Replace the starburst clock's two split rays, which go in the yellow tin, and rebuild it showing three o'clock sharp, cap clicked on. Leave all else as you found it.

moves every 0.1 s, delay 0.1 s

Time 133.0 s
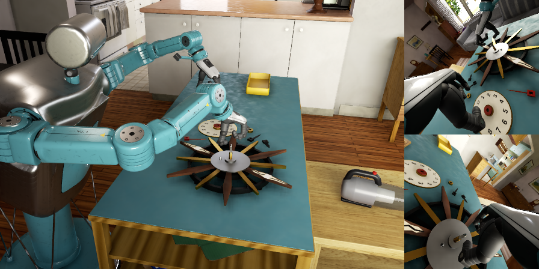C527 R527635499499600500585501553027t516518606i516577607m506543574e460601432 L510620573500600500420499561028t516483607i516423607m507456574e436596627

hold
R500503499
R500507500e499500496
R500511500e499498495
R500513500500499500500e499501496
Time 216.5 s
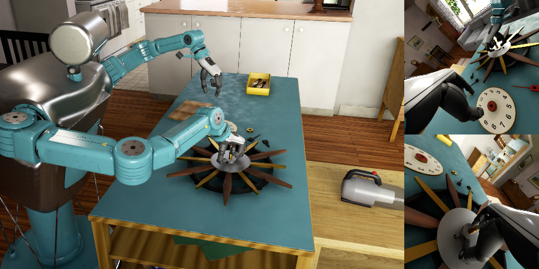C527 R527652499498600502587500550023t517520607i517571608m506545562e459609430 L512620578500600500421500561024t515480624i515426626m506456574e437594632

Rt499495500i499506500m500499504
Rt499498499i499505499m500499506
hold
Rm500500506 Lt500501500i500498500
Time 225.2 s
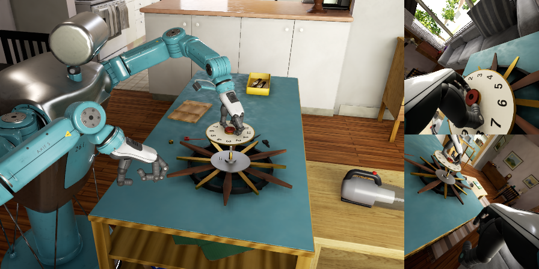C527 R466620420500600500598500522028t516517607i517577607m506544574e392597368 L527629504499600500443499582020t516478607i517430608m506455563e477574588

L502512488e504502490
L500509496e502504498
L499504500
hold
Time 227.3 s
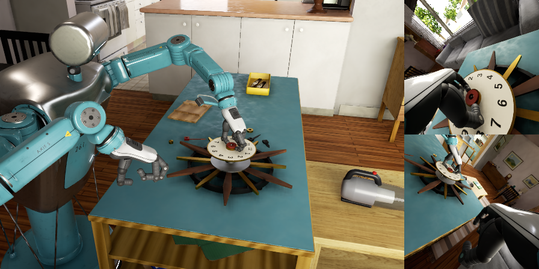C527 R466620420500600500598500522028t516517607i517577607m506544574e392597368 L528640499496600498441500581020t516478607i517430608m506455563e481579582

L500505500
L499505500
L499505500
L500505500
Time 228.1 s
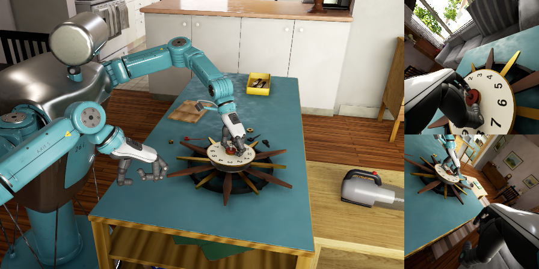C527 R466620420500600500598500522028t516517607i517577607m506544574e392597368 L528645499496600497441500581020t517478607i517430608m506455563e482581582

L500505500e501501498
L500506500e501502499
L500505500e501502499
L500504500e501502499
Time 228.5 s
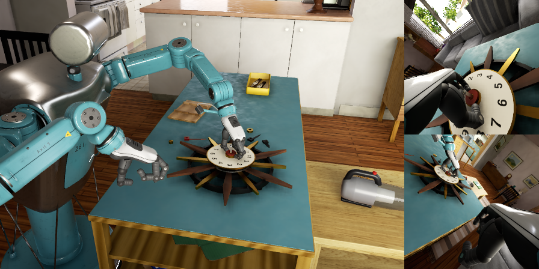C527 R466620420500600500598500522028t516517607i517577607m506544574e392597368 L528647499496600498441499581020t517478607i517430608m506455563e482582582

L500505500e501502499
L500505500e501502499
L500505500e501503499
L500504500e501503499
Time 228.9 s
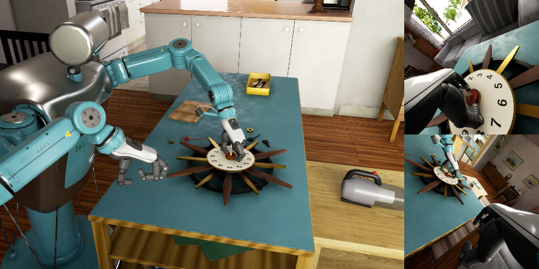C527 R466620420500600500598500522028t516517607i517577607m506544574e392597368 L528650499496600497441500581020t517478607i517430607m506455563e482582582

L500499500
hold
hold
hold
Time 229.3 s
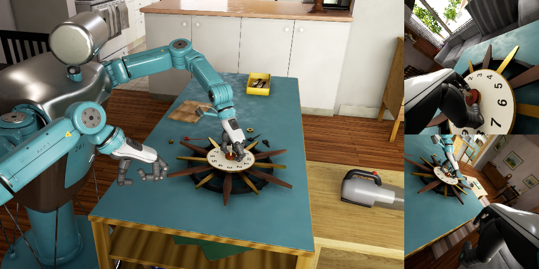C527 R466620420500600500598500522028t516517607i517577607m506544574e392597368 L528650499496600498441500581020t517478607i517430607m506455563e482583582

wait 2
Lt500492497i501508497
Lt500498499i500502499
L500498500t500501500i500499500
L500497500
L500492500t500502500
L500487500i500499500
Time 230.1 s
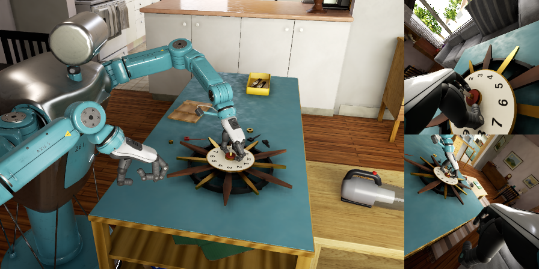C527 R466620420500600500598500522028t516517607i517577607m506544574e392597368 L528649499496600497441500581021t517479607i517429608m506455563e482583582

L500480500m500501503
L500476500t500499500m500500506
L500473500i500499500m500500506
L501474502500499500500m500500506e496487501
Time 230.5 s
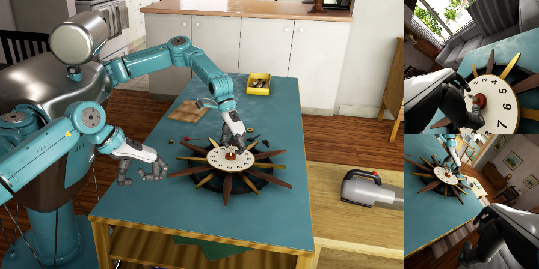C527 R466620420500600500598500522028t516517607i517577607m506544574e392597368 L528641499496600497441500581022t517480607i517428608m506456566e481580582

L505478513500495500500m500501505e494486506
L509483525500491500500m500501505
L513490538501487500500
L516495546501484500500
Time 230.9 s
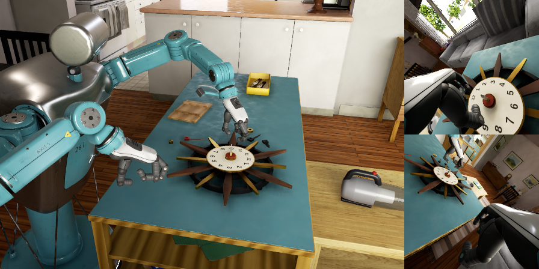C527 R466620420500600500598500522028t516517607i517577607m506544574e392597368 L530632504496600497436500577022t517479607i517427608m506457573e479575586

L517501549501482500500e488497524
L517504550502481499500e487497522
L517506549502482499500e488500520
L517509550501482500500e490505519
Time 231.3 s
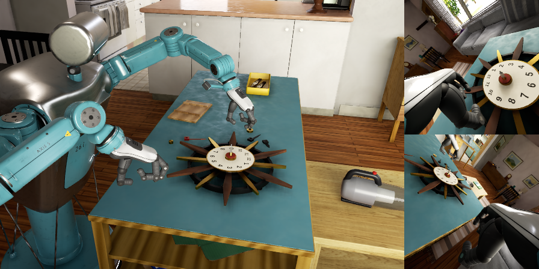C527 R466620420500600500598500522028t516517607i517577607m506544574e392597368 L537631525497600498419499558021t517479607i517427608m506457574e473574596

L518511549501482500500e492509519
L517512548501482499500e492514517
L516515548502483499500e493513515
L516518547501483499500e494511512
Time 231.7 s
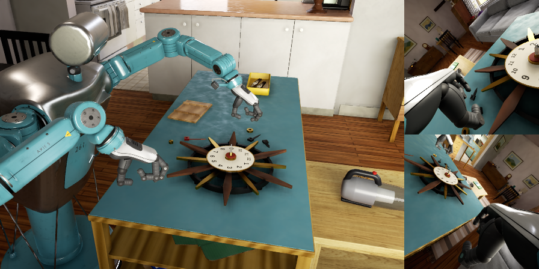C527 R466620420500600500598500522028t516517607i517577607m506544574e392597368 L544636545498600498406499535021t517479607i517427608m506457574e470578604

L515520543501484499500
L513524538501486499500e498516508
L511524529501489499500e499517506
L508523522501492499500e501514503
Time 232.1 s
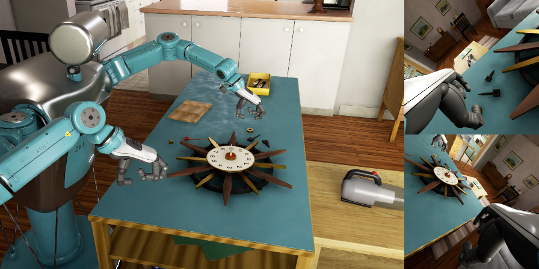C527 R466620420500600500598500522028t516517607i517577607m506544574e392597368 L551644564499600499401500513021t517479607i517427608m506457574e468583609

L504518512500496499500e502507500
L501516505500498500500
L501508501
hold
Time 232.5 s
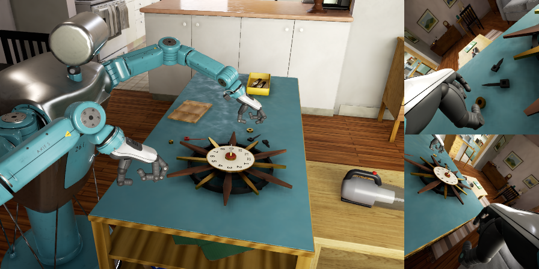C527 R466620420500600500598500522028t516517607i517577607m506544574e392597368 L553653570500600499400500505021t517479607i517427608m506457574e468587609

L500500500
hold
hold
L500502500
L500505501
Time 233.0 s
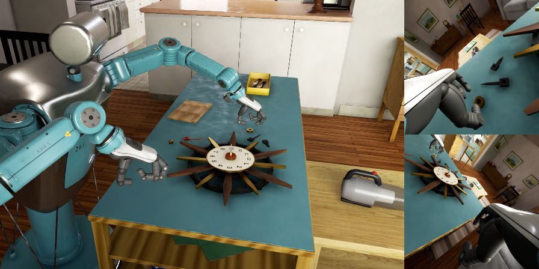C527 R466620420500600500598500522028t516517607i517577607m506544574e392597368 L553653570500600499400500505021t517479607i517427608m506457574e469588609

L500508501501500500500
L500510501
L500512500
L500513501
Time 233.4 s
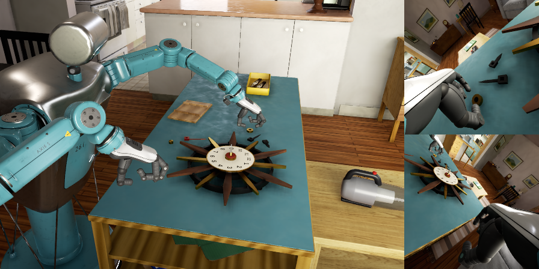C527 R466620420500600500598500522028t516517607i517577607m506544574e392597368 L553657570500600500400500505021t517479607i517427608m506457574e469589609

L500511500
L500508500t500497500i500503500
L500505500t501495500i501505500
L500503500
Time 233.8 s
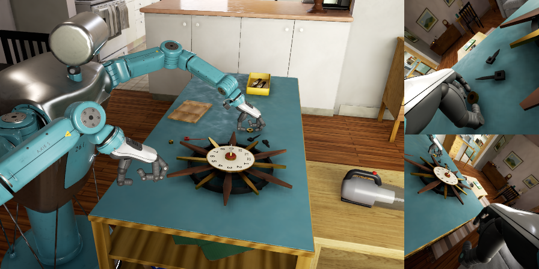C527 R466620420500600500598500522028t516517607i517577607m506544574e392597368 L553661571500600500400500505020t517478607i517429608m506457574e470591609

Li500505500
L500503500i500505500
Lt500498500
Lt500497500i500505501
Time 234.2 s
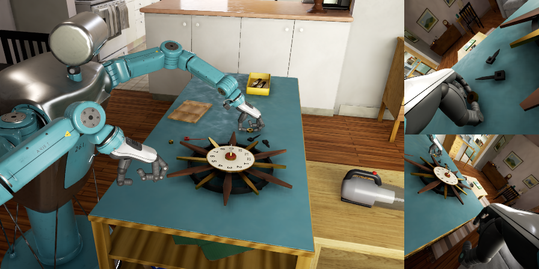C527 R466620420500600500598500522028t516517607i517577607m506544574e392597368 L553661570500600500400500505013t517474607i517435607m506457574e470591608

Lt500496500i500502501
Lt500500499i500501499
Lt500498498i500503498m500500498
L499500501t501496498i501505498m500500497
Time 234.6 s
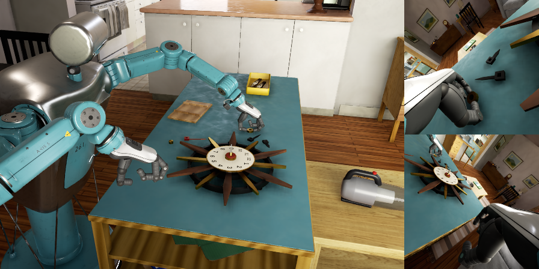C527 R466620420500600500598500522028t516517607i517577607m506544574e392597368 L554661570501600500400501504012t517473606i518436607m506457574e470591608

L499495500m500500497
L499488500t500495498i501506498m500500497
L499481498t500495498m500500497
L498475494500498500500m500500497
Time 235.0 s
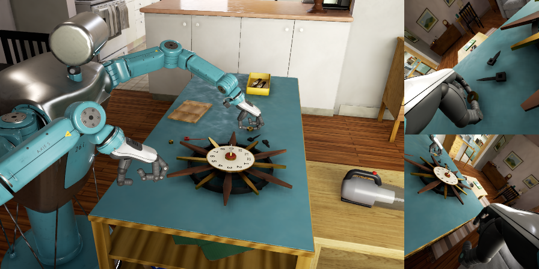C527 R466620420500600500598500522028t516517607i517577607m506544574e392597368 L553658570500600500400500505010t518472606i518436608m506457570e469590609

L495469486500495500500m500500497e501485496
L492465476500491500500e503479491
L488465467500487500500m500500497
L485470460500484500500
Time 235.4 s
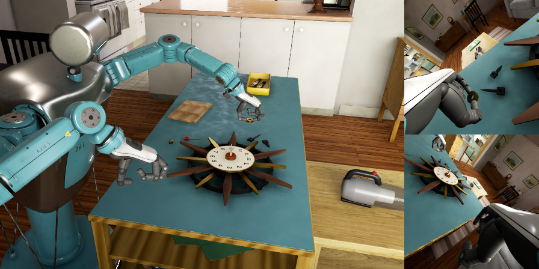C527 R466620420500600500598500522028t516517607i517577607m506544574e392597368 L550645563500600500400500495010t518472607i518436608m506457567e469584608

L484474456500483500500i501507497m500500497
L483479453500482501500e515478465
L482482451500481500500
L482485451500481500500m500499499
